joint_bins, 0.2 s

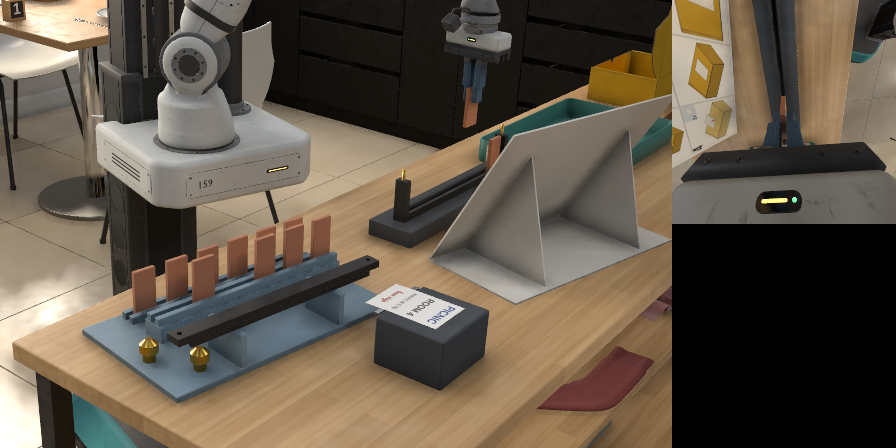R joints -50 22 101 -1 57 -56, 393 395 213, 0 -1 -100, -96 -28 0, 6. Torso joints 481. Base. Camera 1706 -864 732, -74 54 -40, 58 82 4

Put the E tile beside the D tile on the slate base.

117 141 113 128 130 139 0 128 128 128 128
